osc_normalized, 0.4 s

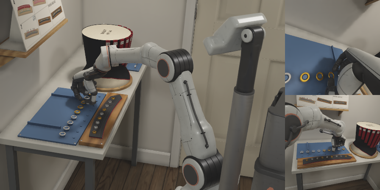R 732 -298 9, 0 0 -100, 96 -27 0, 12, tips 24 43 155, 25 90 157, 9 62 105, -14 57 94, -30 55 85. Base. Camera -259 1199 955, 38 -81 -45, -89 -45 6

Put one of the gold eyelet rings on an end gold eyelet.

[-0.004, -0.001, -0.025, 0.000, 0.000, 0.000, 0.91, 0.001, 0.013, 0.001, 0.004, -0.032, -0.005, 0.000, 0.000, 0.000, 0.000, 0.000, 0.000, 0.000, 0.000, 0.000, 0.000, 0.000, 0.000]
